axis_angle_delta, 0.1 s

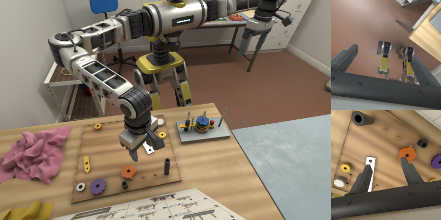R 461 -404 95, 0 1 -100, 36 -93 -1, 59. L 362 178 256, 0 0 -100, 0 -100 0, 110. Base. Camera 741 -510 571, -59 40 -71, 54 84 2

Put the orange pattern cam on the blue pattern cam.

right position: 0.2 -4.5 -2.6; rotation: -0.19 -0.10 -0.98 2.1
left position: 0.0 0.0 0.0
